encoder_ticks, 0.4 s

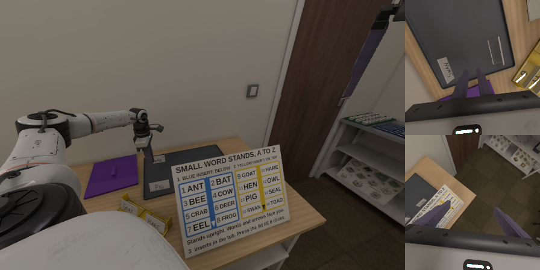R joints 130 -8 -91 37 -75 98 -141, 562 35 521, 41 6 -91, 14 -99 0, 128. L joints 89 93 -103 69 -83 75 -59, 321 688 87, 4 -1 -100, -56 -83 -2, 24. Torso joints 393. Base. Camera 129 68 588, 57 66 -50, 75 -66 0
3529,1956,1014,2469,1189,3168,447,128,3055,3108,878,2838,1101,2898,1378,24,393,0,0,2048

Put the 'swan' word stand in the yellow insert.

3529,1956,1015,2471,1190,3169,448,128,3021,2989,881,2655,1069,2812,1414,24,393,0,0,2048
